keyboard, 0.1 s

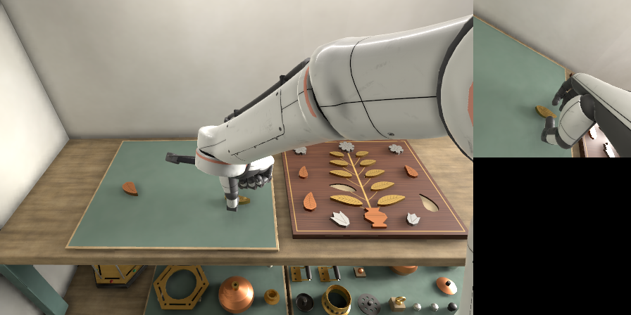R -12 571 521, 1 100 -1, 31 1 95, 18, tips 24 39 155, 25 94 156, 9 62 105, -14 57 93, -31 56 84. Base. Camera 605, -2 65 76, 100 4 0

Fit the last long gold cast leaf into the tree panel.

> a3 f2 w1 x1
